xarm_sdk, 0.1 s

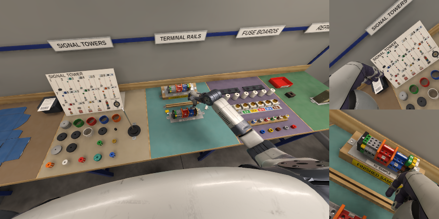R 578 -260 92, 6 19 -98, 100 1 6, 37, tips 15 9 118, 15 79 114, 7 43 74, -10 40 66, -21 39 59. L 376 507 521, 0 0 -100, -100 0 0, 96, tips 15 12 123, 21 -106 124, 4 -106 125, -13 -107 122, -28 -104 102. Base. Head -9 54. Camera 119 -10 703, 58 -9 -81, -15 -99 0
right.set_servo_cartesian([578.2, -260.2, 92.1, 176.6, -10.9, 91.3])
right.set_gripper_position(329)
right.move_thumb(14.5, 9.1, 118.3)
right.move_index(15.4, 79.5, 113.7)
right.move_middle(6.6, 43.2, 74.1)
right.move_ring(-9.7, 40.2, 65.9)
right.move_little(-21.4, 39.3, 59.3)
left.set_servo_cartesian([375.8, 506.9, 521.3, -179.9, -0.1, -90.0])
left.set_gripper_position(850)
left.move_thumb(15.0, 12.0, 123.1)
left.move_index(21.1, -105.6, 124.2)
left.move_middle(4.0, -106.2, 125.3)
left.move_ring(-12.6, -106.9, 121.5)
left.move_little(-28.2, -104.4, 102.2)
base.move(0.0, 0.0, 0.0)
head.move(-8.5, 54.4)

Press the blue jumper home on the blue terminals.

right.set_servo_cartesian([586.2, -271.2, 106.0, 175.0, -8.1, 92.1])
right.set_gripper_position(232)
right.move_thumb(16.5, 20.2, 106.3)
right.move_index(16.4, 77.5, 107.7)
right.move_middle(6.6, 43.7, 73.6)
right.move_ring(-9.7, 40.1, 65.9)
right.move_little(-21.1, 39.2, 59.3)
left.set_servo_cartesian([378.1, 505.8, 521.8, -180.0, 0.0, -90.1])
base.move(0.0, -0.1, 0.0)
head.move(-8.4, 54.4)
